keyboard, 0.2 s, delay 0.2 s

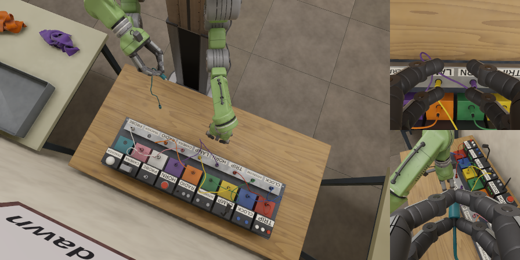R -124 683 380, 59 61 -53, -67 0 -74, 0, tips 18 -4 145, 18 5 146, -18 8 145, -18 -10 146. L 108 1025 233, 0 100 0, 91 0 -41, 24, tips 18 20 147, 18 -20 147, -18 -20 147, -18 20 147. Base. Camera 1237, 0 97 25, 100 0 0

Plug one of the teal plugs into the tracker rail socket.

B 6 5 0.0
